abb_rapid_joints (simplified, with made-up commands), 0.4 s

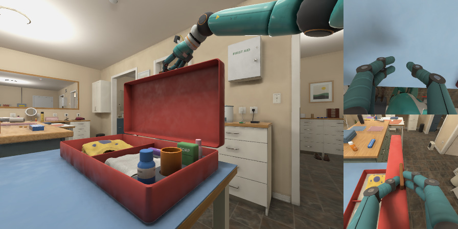R joints 125 57 -66 59 -82 53 -97, 783 -122 357, 69 50 -52, 61 -79 6, 5, tips 0 -8 145, 12 12 147, -12 16 146. L joints 119 121 -74 119 -67 101 -25, 353 434 198, -1 0 -100, 60 -80 0, 24, tips 0 21 146, 12 -20 147, -12 -20 146. Torso joints 373. Base. Head -12 0. Camera 182 -19 168, 98 -21 0, -21 -98 0
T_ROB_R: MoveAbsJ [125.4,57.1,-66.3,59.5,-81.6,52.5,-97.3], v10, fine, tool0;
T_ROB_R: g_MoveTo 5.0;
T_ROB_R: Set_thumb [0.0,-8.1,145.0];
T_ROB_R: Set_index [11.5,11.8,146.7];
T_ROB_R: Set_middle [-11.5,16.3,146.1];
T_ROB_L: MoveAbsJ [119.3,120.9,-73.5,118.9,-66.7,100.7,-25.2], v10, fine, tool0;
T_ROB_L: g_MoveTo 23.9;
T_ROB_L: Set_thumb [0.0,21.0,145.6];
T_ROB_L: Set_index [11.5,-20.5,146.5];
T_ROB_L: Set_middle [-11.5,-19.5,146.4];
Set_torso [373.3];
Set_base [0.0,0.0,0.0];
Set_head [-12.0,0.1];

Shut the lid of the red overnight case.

T_ROB_R: MoveAbsJ [128.3,58.7,-70.8,71.3,-91.3,51.7,-87.2], v150, fine, tool0;
T_ROB_R: g_MoveTo 0.0;
T_ROB_R: Set_thumb [0.0,9.4,135.7];
T_ROB_R: Set_index [11.5,-5.0,139.3];
T_ROB_R: Set_middle [-11.5,2.9,140.9];
T_ROB_L: MoveAbsJ [119.2,120.9,-73.5,118.9,-66.7,100.8,-25.2], v10, fine, tool0;
T_ROB_L: g_MoveTo 24.0;
T_ROB_L: Set_thumb [0.0,21.6,146.0];
T_ROB_L: Set_index [11.5,-20.1,146.4];
T_ROB_L: Set_middle [-11.5,-19.8,146.5];
Set_base [0.0,0.1,0.0];
